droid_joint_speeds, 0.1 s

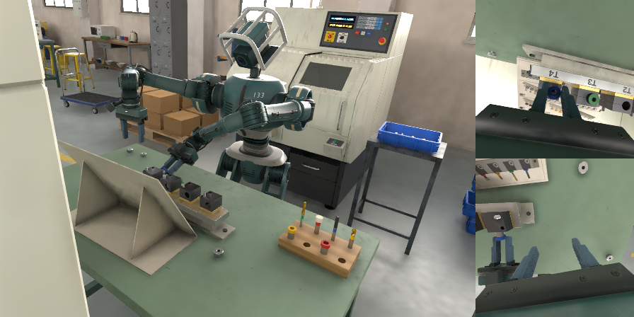R joints 115 62 -104 103 -77 96 41, 439 -313 182, 0 -1 -100, 0 -100 1, 66. L joints 98 -16 -117 99 -150 87 -59, 451 -156 85, 89 -17 -42, 18 98 0, 25. Torso joints 366. Base. Camera 1327 496 631, -84 -36 -41, -41 91 6

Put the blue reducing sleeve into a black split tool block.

[0.00, 0.00, 0.00, 0.00, 0.00, 0.00, 0.00, 0.40, 0.00, 0.01, -0.01, -0.11, 0.00, -0.10, -0.05, 0.89, 0.000, 0.000, 0.000, 0.00]
